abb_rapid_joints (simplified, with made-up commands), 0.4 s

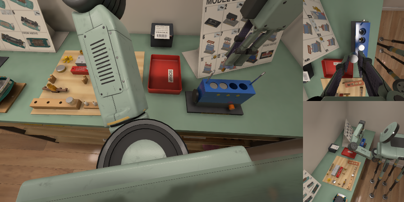R joints -16 120 59 109 50 106 -6, 454 -277 219, 0 1 -100, -98 19 0, 24. Torso joints 557. Base. Head -8 61. Camera 220 -9 449, 48 -7 -88, -15 -99 0
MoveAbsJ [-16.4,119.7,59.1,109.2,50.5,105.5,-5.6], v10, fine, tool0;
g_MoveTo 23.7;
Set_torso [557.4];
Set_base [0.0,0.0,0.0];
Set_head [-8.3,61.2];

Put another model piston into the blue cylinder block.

MoveAbsJ [-7.3,116.2,61.2,112.2,53.5,103.2,-15.1], v200, fine, tool0;
g_MoveTo 0.1;
Set_base [0.0,0.1,0.0];
